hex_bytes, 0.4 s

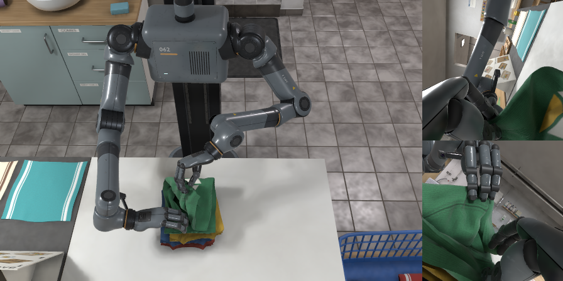R -151 1193 570, 61 80 0, 80 -61 -1, 34, tips 18 34 124, 27 84 125, 6 85 125, -16 85 121. L -117 1119 663, -23 72 -66, 94 33 4, 0, tips 15 -37 124, 24 -51 125, 6 -52 126, -13 -48 121. Base. Camera 1284, -2 80 60, 100 3 0

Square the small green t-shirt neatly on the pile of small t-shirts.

7C58F98C87987FE7F9A5A800800800800800800800800800800800800800800800800800800FFF800800800800800800800800800800800800800800800
